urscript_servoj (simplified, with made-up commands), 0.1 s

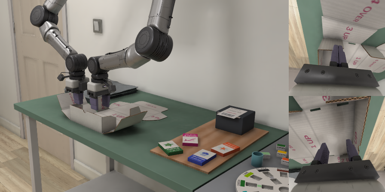R joints -26 13 -80 91 -24 -74 -5, -112 17 887, 0 1 -100, -100 -2 0, 50. L joints -28 36 -79 101 -24 -63 3, -127 152 879, 0 0 -100, 100 2 0, 0. Torso joints 653. Base. Camera -997 -1097 1339, 69 67 -28, 70 -72 1
right: servoj([-0.4539, 0.2297, -1.3992, 1.5801, -0.4211, -1.2934, -0.0836])
right: rq_move(118)
left: servoj([-0.4899, 0.6264, -1.3784, 1.7610, -0.4213, -1.1034, 0.0549])
left: rq_move(255)
set_torso([0.653])
set_base([0.000, 0.000, 0.0000])

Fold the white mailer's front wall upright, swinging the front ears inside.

right: servoj([-0.5135, 0.2258, -1.4380, 1.5991, -0.4920, -1.3304, -0.0432])
left: servoj([-0.4902, 0.6254, -1.3785, 1.7536, -0.4239, -1.1015, 0.0565])
left: rq_move(241)
set_torso([0.651])
set_base([0.000, 0.000, 0.0001])
